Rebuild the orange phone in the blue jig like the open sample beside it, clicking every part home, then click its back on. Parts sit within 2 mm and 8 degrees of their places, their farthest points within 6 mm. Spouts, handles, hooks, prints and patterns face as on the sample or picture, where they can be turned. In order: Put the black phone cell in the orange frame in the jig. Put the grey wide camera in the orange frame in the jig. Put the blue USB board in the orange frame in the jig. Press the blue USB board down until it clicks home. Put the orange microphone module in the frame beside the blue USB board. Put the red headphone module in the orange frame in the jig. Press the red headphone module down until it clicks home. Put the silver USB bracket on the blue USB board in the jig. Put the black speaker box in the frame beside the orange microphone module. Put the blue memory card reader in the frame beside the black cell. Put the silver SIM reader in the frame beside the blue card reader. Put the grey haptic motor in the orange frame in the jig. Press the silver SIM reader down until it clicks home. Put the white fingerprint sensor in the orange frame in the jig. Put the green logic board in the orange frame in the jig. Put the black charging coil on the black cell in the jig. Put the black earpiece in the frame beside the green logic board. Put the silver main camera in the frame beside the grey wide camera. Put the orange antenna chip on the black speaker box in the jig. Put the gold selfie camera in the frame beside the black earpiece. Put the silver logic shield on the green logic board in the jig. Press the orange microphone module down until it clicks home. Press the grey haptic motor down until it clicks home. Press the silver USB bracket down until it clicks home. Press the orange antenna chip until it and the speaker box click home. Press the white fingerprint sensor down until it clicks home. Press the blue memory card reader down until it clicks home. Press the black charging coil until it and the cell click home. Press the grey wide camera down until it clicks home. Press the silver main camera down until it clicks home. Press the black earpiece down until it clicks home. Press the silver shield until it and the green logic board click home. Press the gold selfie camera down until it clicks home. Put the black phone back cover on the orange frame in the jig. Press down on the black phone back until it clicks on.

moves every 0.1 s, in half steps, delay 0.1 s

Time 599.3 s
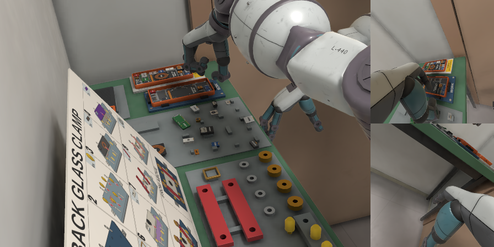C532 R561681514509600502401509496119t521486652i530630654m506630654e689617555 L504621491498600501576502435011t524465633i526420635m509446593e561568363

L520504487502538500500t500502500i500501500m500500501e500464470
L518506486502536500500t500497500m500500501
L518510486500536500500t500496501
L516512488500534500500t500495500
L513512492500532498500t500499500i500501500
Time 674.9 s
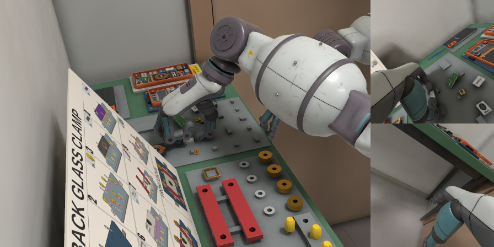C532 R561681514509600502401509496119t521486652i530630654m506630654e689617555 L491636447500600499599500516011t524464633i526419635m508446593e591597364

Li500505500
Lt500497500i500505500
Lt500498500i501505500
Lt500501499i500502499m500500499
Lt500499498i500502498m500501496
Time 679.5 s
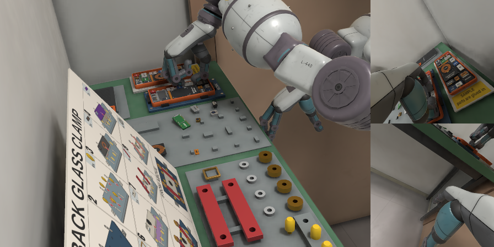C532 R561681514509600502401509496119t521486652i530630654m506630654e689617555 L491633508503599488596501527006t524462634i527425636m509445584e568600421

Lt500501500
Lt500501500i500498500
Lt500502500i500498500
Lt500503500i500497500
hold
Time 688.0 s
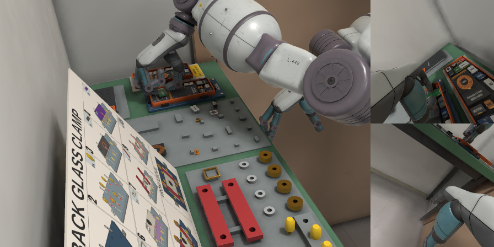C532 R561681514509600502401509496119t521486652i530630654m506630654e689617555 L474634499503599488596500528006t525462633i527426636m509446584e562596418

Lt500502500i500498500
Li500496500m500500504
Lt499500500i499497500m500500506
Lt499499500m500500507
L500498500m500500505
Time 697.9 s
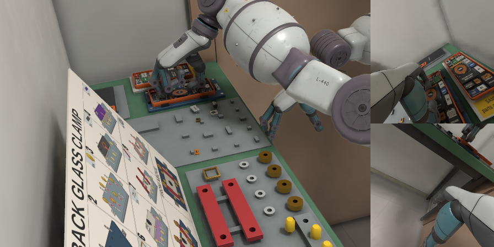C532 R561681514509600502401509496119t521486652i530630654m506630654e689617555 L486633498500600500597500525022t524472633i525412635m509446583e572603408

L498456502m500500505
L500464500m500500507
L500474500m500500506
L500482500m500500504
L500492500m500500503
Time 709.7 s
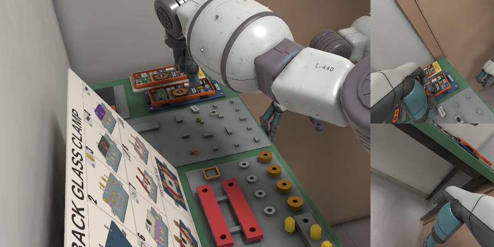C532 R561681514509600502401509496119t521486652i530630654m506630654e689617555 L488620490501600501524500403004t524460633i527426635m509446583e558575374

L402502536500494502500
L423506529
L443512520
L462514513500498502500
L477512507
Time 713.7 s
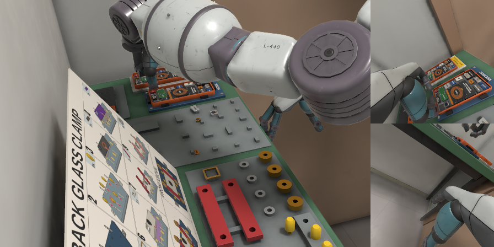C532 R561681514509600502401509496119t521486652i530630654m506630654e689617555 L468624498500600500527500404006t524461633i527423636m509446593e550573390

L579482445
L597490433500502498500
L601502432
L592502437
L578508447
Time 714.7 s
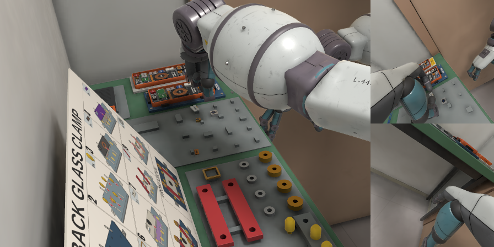C532 R561681514509600502401509496119t521486652i530630654m506630654e689617555 L502624475499600500526500404006t524461633i527423636m509446593e571576357

hold
L502502500
hold
hold
L498498500
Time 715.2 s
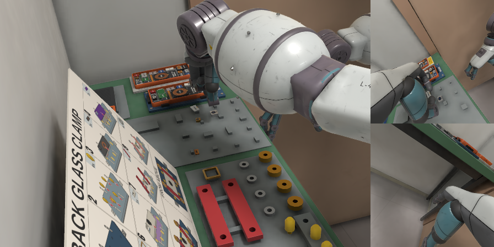C532 R561681514509600502401509496119t521486652i530630654m506630654e689617555 L503626474500600500526500403006t524461633i527423636m509446593e573576356

hold
hold
hold
hold
L504518501
L508534501
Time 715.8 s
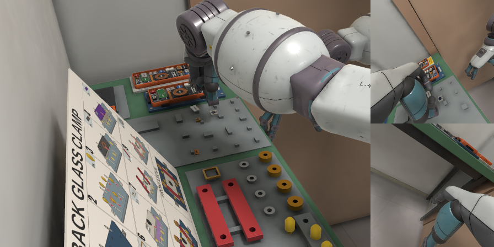C532 R561681514509600502401509496119t521486652i530630654m506630654e689617555 L503626474500600500526500403006t524461633i527423636m509446593e572576356

L508546499
L504540499
L502532500
L502522500
L500510500
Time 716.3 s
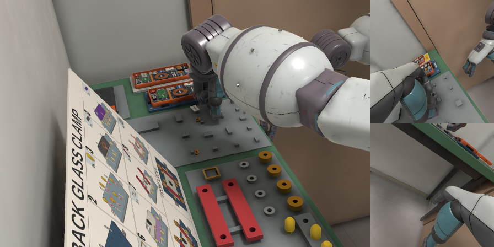C532 R561681514509600502401509496119t521486652i530630654m506630654e689617555 L504635474500600500526500403006t524461633i527423636m509446593e575580357

hold
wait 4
L502500500
hold
hold
hold
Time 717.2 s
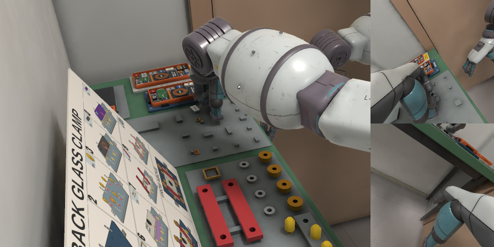C532 R561681514509600502401509496119t521486652i530630654m506630654e689617555 L505636474500600500526500403006t524461633i527423636m509446593e575580357

Lt500497500i500504500
Lt500495500i500505500
Li501505500
Lt500496500i501505500
Lt500501500i500502499
L500502500t500499499i500503498m500500497
Lt500499498m500501496
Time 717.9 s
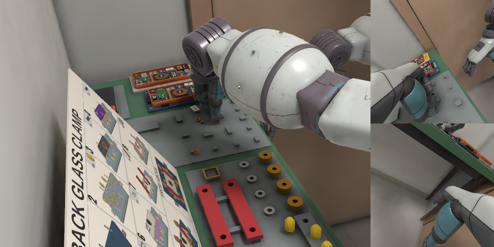C532 R561681514509600502401509496119t521486652i530630654m506630654e689617555 L505636474500600500526500403001t524458634i527427637m509446593e575580357

Lt501496498i501503498
Lm500500496
Li500503499m500500496
Lt500496499i500503499m500500496
L500494500
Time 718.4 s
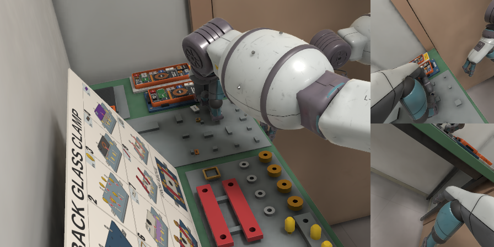C532 R561681514509600502401509496119t521486652i530630654m506630654e689617555 L505636474500600500526500403001t524459633i527427635m509446587e575580357

L498464502m500499497
L487432508
L452416523496498497500
L419428543494498497500
L393458555492498497500
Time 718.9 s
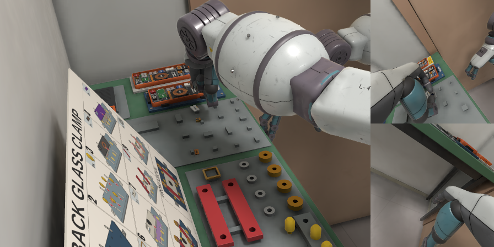C532 R561681513509600502401509496119t521486652i530630654m506630654e689617555 L501625475500600500527500404002t524458634i527427636m509445583e571577359

L388484559494498499500e420476591
L399500552494498499500
L415502542496498501500
L437510531496498501500
L454514522
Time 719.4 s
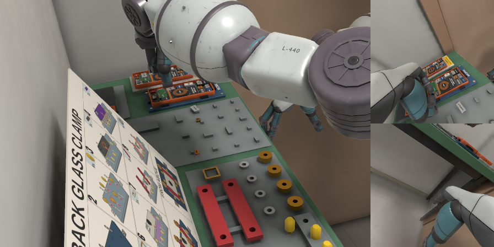C532 R561681514509600502401509496119t521486652i530630654m506630654e689617555 L475620489503600495528494404002t524458634i527427636m509445583e551571383

L472514514
L485510506
hold
L498502500
hold
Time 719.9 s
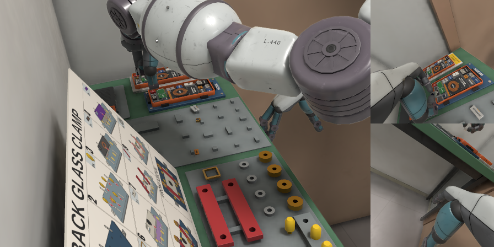C532 R561681514509600502401509496119t521486652i530630654m506630654e689617555 L470622491502600494528493404002t524458634i527427636m509445583e549571387

hold
hold
L502518502
L502536502
L502548502
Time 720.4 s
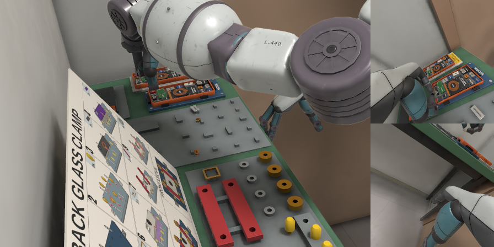C532 R561681514509600502401509496119t521486652i530630654m506630654e689617555 L470625492502600494528493404002t524458634i527427636m509445583e549571387

L500542502
L500530500
L500522500
hold
hold
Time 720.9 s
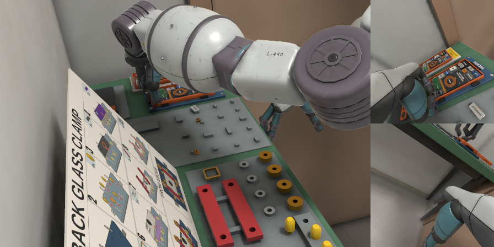C532 R561681514509600502401509496119t521486652i530630654m506630654e689617555 L470633492502600494528493404002t524458634i527427636m509445583e551575389

hold
Lt501497498i500502499
Lt500499500i500501500
Lt500501500i500499500
hold
Lt500502500i500498500
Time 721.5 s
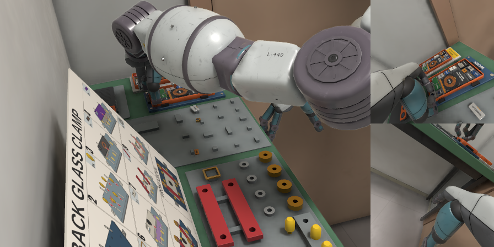C532 R561681514509600502401509496119t521486652i530630654m506630654e689617555 L470633492502600494528493404002t524458634i527427636m509445583e551575389

Li500497500m500500504
Lt500501500m500500507
Lm500500507
L500498500m500500505
L500482500t500499500m500500503
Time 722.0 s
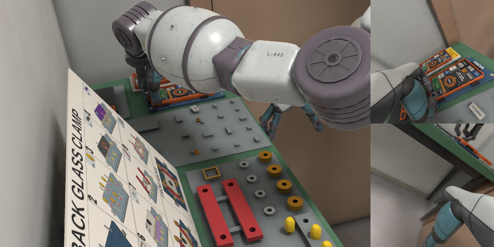C532 R561681514509600502401509496119t521486652i530630654m506630654e689617555 L470633492502600494528493404005t524460634i527424636m509446589e551575389

L500464500
L500456500
L500464500m500500501
L500476500e491484495
L500482500
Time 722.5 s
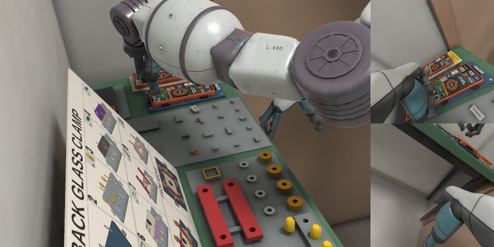C532 R561681514509600502401509496119t521486652i530630654m506630654e689617555 L470626492502600494529493404004t524459634i527424636m509446592e550573388

hold
L500498500
hold
hold
hold
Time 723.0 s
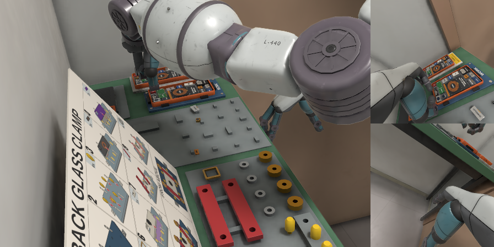C532 R561681514509600502401509496119t521486652i530630654m506630654e689617555 L470624492502600494529493404004t524459634i527424636m509446593e549571387

L512490471t500503500i499498500
L527482439502502500500
L541482401504504501500
L552492382504506501500
L555498371504504499500
L557502373504504499500
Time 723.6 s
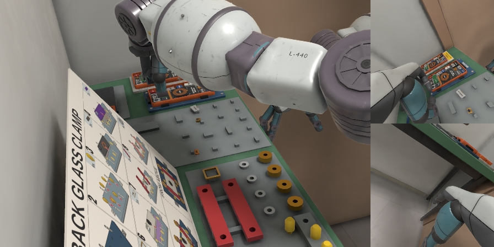C532 R561681514509600502401509496119t521486652i530630654m506630654e689617555 L477621476501600495526495404008t524462634i526422636m509446593e557571371

L552504378504504499500e574486396
L548508390504504499500
L540512405504504499500
L533520424
L522524445502502500500
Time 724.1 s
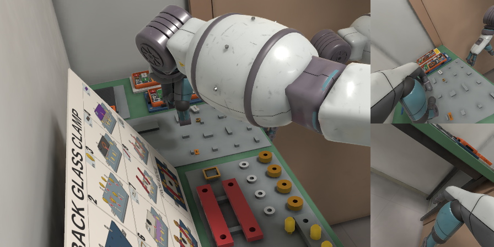C532 R561681514509600502401509496119t521486652i530630654m506630654e689617555 L489622447500600499523499403008t524462634i526422636m509446593e575569347

L516524462500502500500
L509520479
L503512490
L500504498
hold
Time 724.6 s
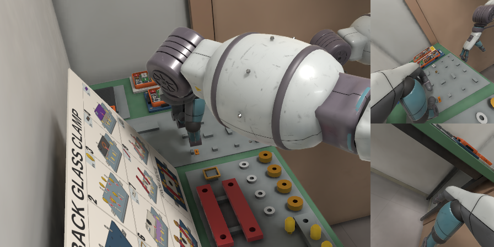C532 R561681514509600502401509496119t521486652i530630654m506630654e689617555 L493627438500600500522500402008t524462634i526422636m509446593e582569342

hold
L504518501
L508536499
L510548499
L506540501502502500500
L504530501
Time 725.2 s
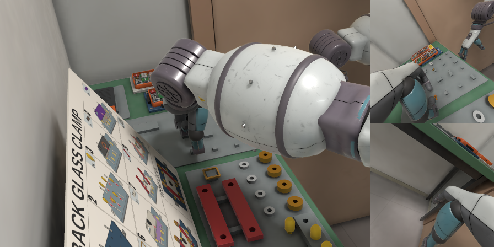C532 R561681514509600502401510496119t521486652i530630654m506630654e689617555 L494632438500600500522500402008t524462634i526422636m509446593e583571342

L500520500
L498508500
L500504500
hold
hold
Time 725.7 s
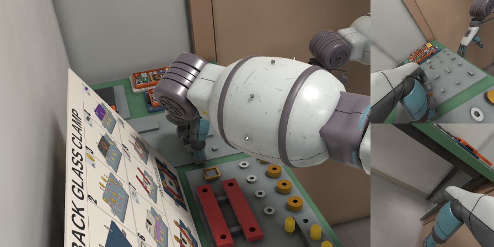C532 R561681514509600502401509496119t521486652i530630654m506630654e689617555 L495637438500600500521500402008t524462634i526422636m509446593e584573343

Lt500495500i500504500
Lt500493500i501506500
hold
Li501506499
Lt500500498i500502498
Lt501499498i501503498m500500496
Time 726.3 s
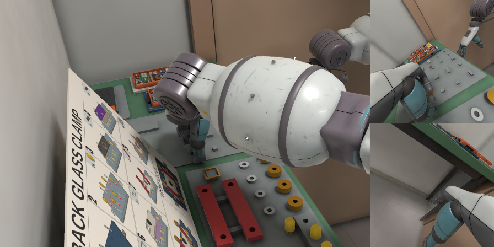C532 R561681514509600502401509496119t521486652i530630654m506630654e689617555 L495637438500600500521500402001t524458635i527426636m509446593e584573343

hold
Lt501496498i501503499m500501496
Lm500500496
hold
Lm500500496
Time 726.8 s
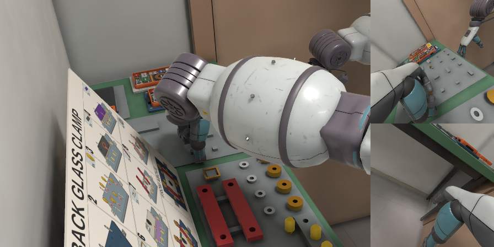C532 R561681514509600502401509496119t521486652i530630654m506630654e689617555 L495637438500600500521500402002t524459633i527426636m509446588e584573343

L500494502
L501468506m500500497
L500436516e487476492
L501418547500498500500e471476504
L504424581500496500500
